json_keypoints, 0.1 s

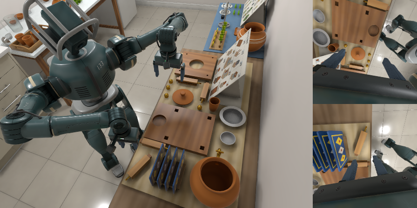R 447 -35 202, 0 0 -100, -73 -68 0, 46. L 341 288 327, -1 0 -100, -85 -53 1, 110. Base. Camera 869 -126 955, -54 33 -78, 61 78 -9
{"right": {"points": [447.7, -35.5, 322.0, 471.7, -12.9, 202.0, 423.2, -57.6, 202.0]}, "left": {"points": [342.0, 288.7, 447.3, 286.2, 254.1, 327.6, 396.5, 322.8, 326.9]}, "base": [0.0, 0.0, 0.000]}

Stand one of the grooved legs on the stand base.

{"right": {"points": [460.2, -28.5, 263.0, 490.0, -14.8, 143.0, 430.0, -41.7, 143.0]}, "left": {"points": [342.1, 288.9, 447.0, 286.2, 254.2, 327.5, 396.5, 322.9, 326.6]}}
